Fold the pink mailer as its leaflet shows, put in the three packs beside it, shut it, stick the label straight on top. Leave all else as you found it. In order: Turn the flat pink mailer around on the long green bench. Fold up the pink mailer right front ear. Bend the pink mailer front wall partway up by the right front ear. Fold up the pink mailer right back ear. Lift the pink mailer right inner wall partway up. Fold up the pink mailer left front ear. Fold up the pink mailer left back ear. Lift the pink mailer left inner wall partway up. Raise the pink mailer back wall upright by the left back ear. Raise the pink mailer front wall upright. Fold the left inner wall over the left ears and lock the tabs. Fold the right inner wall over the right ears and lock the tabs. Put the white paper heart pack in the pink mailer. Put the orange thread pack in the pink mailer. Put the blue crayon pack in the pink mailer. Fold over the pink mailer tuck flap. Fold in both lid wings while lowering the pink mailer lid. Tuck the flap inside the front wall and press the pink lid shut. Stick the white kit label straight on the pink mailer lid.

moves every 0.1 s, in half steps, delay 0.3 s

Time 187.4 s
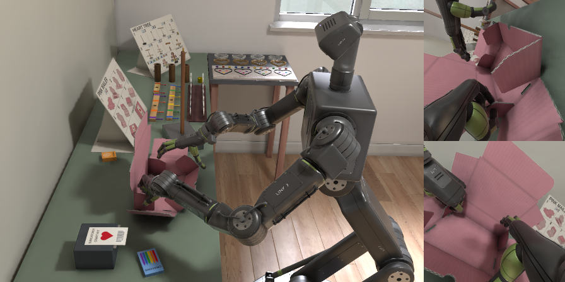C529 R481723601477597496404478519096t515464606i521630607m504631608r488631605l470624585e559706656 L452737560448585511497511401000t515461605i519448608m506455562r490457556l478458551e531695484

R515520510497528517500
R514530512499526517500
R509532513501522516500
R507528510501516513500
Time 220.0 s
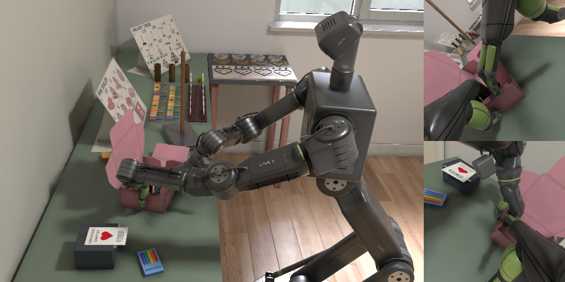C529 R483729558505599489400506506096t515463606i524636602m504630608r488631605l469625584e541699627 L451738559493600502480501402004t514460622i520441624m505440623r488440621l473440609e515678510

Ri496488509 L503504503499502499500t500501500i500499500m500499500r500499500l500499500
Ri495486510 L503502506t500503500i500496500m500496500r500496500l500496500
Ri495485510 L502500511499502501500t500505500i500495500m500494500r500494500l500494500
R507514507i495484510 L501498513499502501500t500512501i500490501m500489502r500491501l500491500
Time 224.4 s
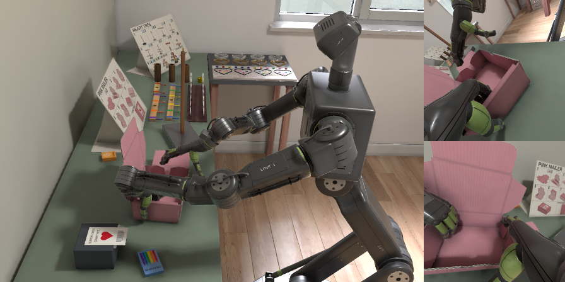C529 R481723587478591465412497548096t515463606i521630607m504631608r488631605l469625584e553702654 L458739546494600503460500408031t516476624i521430625m504430625r488429621l473427609e516679501

Li499502500
hold
hold
hold
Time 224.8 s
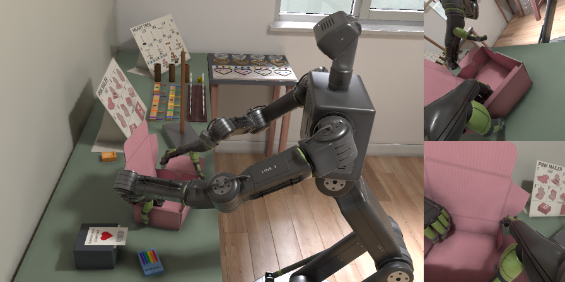C529 R481723587478591465412497548096t515463606i521630607m504631608r488631605l469625584e553702654 L459739543494600504455501411031t515477624i522430625m504430625r488429621l473427609e517679499

hold
L500498500
Li500501500
L501496501
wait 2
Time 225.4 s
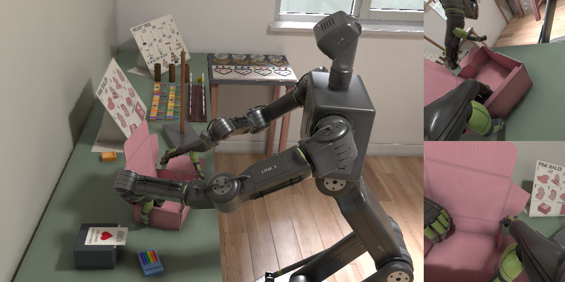C529 R481723587478591465412497548096t515463606i521630607m504631608r488631605l469625584e553702654 L459740543494600504455501411031t515477624i521430625m504430625r488429621l473427609e517679499

R504508499499502499500
R506518497500504497500
R507526499499504496500
R509526497497504494500
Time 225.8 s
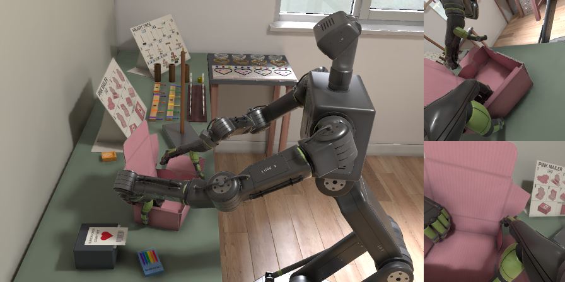C529 R481724587478591465412497548096t515463606i521630607m504631608r488631605l469625584e553703654 L459739543494600503455501411032t515477624i521430626m504430625r488429621l473427609e517679499

R510524499496504496500
R511520498496502496500 Lt501498500
R513518496499504499500
R514514492501506501500
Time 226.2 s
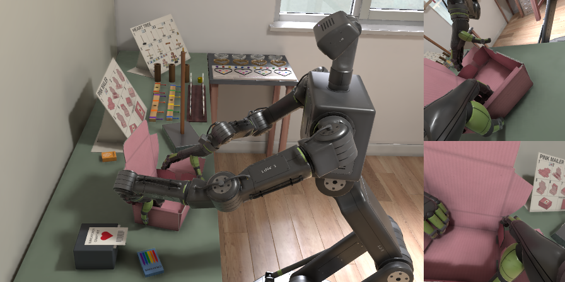C529 R482729587480591465414501551096t515463606i521630607m504631608r488631605l469625584e555705653 L459739543494600504455501411032t515477624i521430626m504430625r488429621l473427609e517679499

R513512491504508502500m501498501
R506508492507510502500m501497502 Li499502499
R500506492508512500500i498500500m501496502 L503496500499496501500
R497504491507512499500 L504496502499490501500t501498499
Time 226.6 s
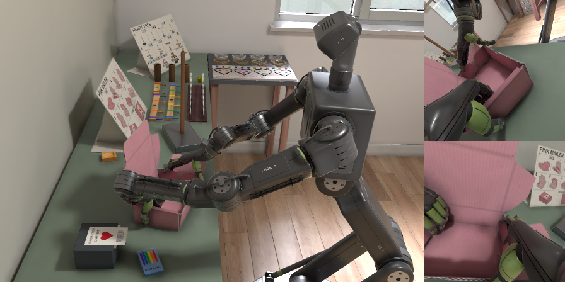C529 R484733585479591465416501554096t515463606i522630607m503633607r488631605l469625584e557707651 L459739543494600503455500411032t515477625i521430626m504430625r488429621l473427609e517679499

R496504493507512499500t500501500i497500500m501496502 L506496500500486500500
R496506493508514500500m501496502 L506496500500484500500t501496499
R497506491507514502500e484498471 L506494500500482500500i501501500
R497506491507514502500t502501500i497501499m501495502 L507494502500482500500t501495499
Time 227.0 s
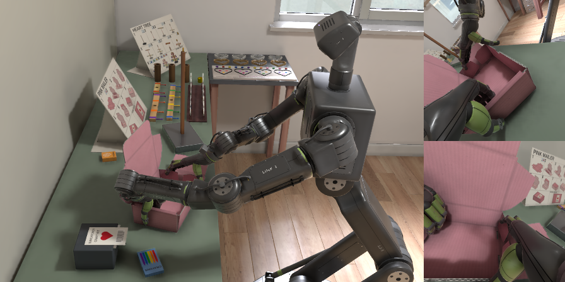C529 R484734584476593473421497561096t513463606i522629607m504632607r488631605l469625584e555708645 L459739543494600503461500408033t515479624i520430625m504430625r488429621l473427609e518680496

R496504493508514500500t503501501m501495503 L507494502500486500500
R497504494508512500500t503501501 L504494502500490500500t502494499
R497502494506510500500t504501501 L504496502500494500500i500500501
R499502496504510499500i497502498m502496502
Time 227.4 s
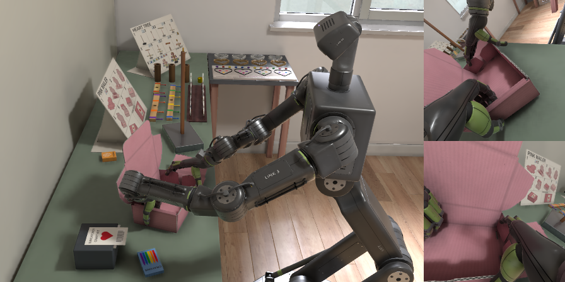C529 R483735583473594480426494567096t513463605i522629608m504631607r488631605l469625584e552708640 L460739543493600502472500404033t514479624i521430625m504430625r488429621l473427609e520682491

Lt503493500
Rt504501501i496502498 Lt504493499
hold
Rt505501502i496503498 Lt504492499
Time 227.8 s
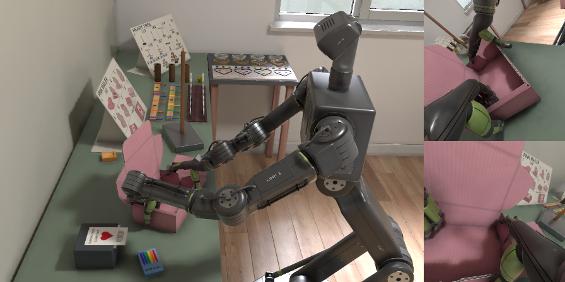C529 R483735582473595485430491571096t514463605i522629608m504631608r488631605l469625584e551708636 L460738542493600502475500403034t513479624i521430626m504430625r488429621l473427609e521683490

R499500501501504501500m502495502 Lt505492499i500500499
R499498501504504507500i496503497
R497492500508504512500t504501501 Lt505492499m499500500
R497488500511504517500i495504496 Lt505491499
R496484501509504522500t504501500
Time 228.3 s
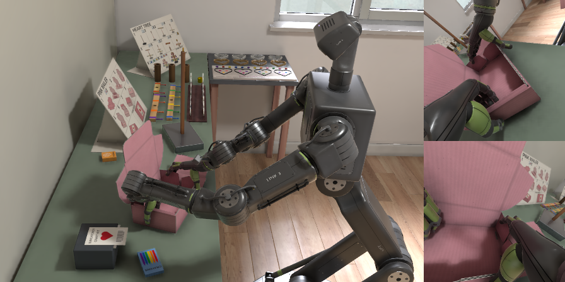C529 R483735582471595486430489571096t515464607i522628608m504630608r488631605l469625584e551708636 L460738542493600502475500403033t514478624i521430625m504429625r488429621l473427609e521683490

R496486501503502524500m502497501
R496488501495502524500i496506496 Lt505493499
R496492501491504520500m503498501
R496494501492504515500i496506495 Lm501501500
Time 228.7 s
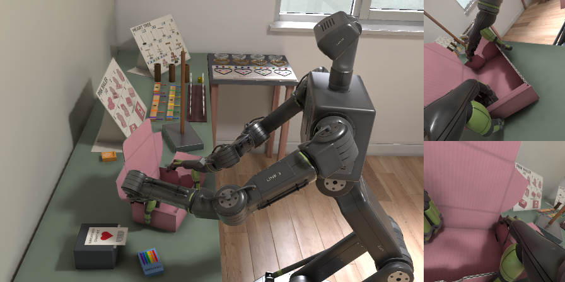C529 R482733582460591490432478570096t516463606i521628608m503629609r488631605l469625584e551708637 L460738542493600502475500403031t515476624i521430625m503429625r488429621l473427609e521683490

Rm505499501 Li500500501
Rt502502502m505498500
Ri495506495m506498500
Rt501501502m506498500
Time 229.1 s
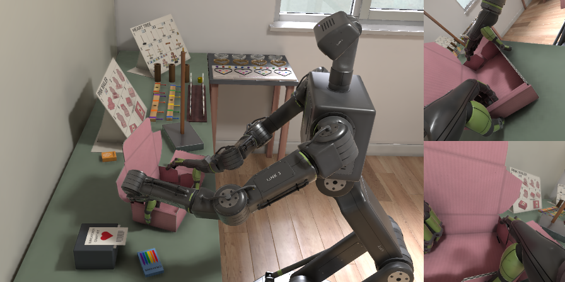C529 R481732581452586484434476571096t516463606i521629608m502629609r488631605l469625584e553709639 L459738543493600502475500403031t516476625i521429625m504429625r488429621l473427609e521683490

Rt501501501i495506495 Lt503494499
R500496503508502500500m506498500 L506502503
R503496506513500496500i495506495m507498500 L506504503i500501499m500501499
R505496506519498494500t500501500e482486495
R505494506524496491500i495506495 L504504502
R505488509524492494500m507498500 Lt501497499
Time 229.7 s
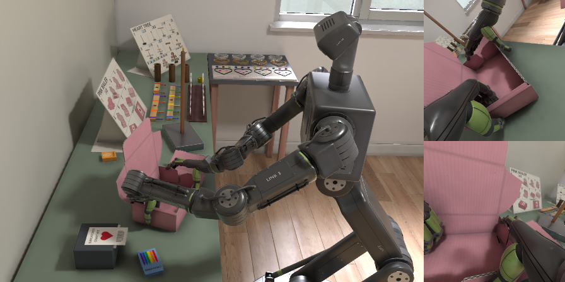C529 R481732582453587487434475570096t516464607i521629607m503630608r488631605l469625584e553709638 L460738543493600502475500403031t516476624i521429626m504429625r488429621l473427609e521683490

R504484510520490498500t499500500
R500480511503492503500 Lt500499499m500500501
R496476507484496507500i495504497 Lt499500500
R494480505476500503500m505498501 Lt498501500
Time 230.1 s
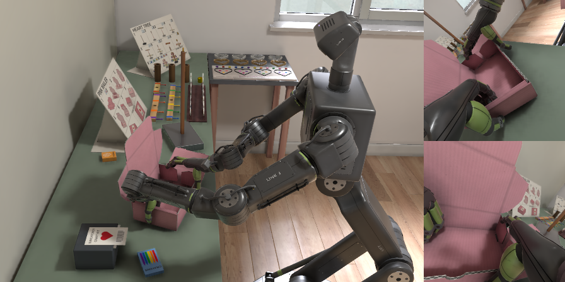C529 R483731583460592497428470563096t517464606i521631606m504630608r488631605l469625584e549706639 L460738543493600502475500403028t518473624i521430625m504430624r488429621l473427609e521683490

R493488504475502496500i494503497 Lt498503501
R493492504473504492500t499501501i493503497 Lt498504501i500503500m500502500
R494492503473506492500m505496502
R496494501478506494500i492503497 L503500497
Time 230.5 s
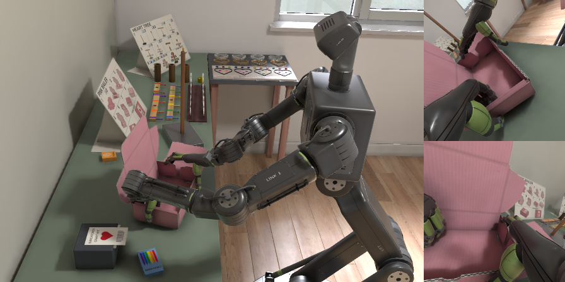C529 R481727584460591486426477563096t516463606i523631606m505632607r488631605l469625584e551706642 L460738543493600502475500403029t517473623i521428625m504428626r488429621l473427609e521683490

R497496503485504495500i492502497e500498506
R498496504492502497500m505495503
Ri491502497
hold
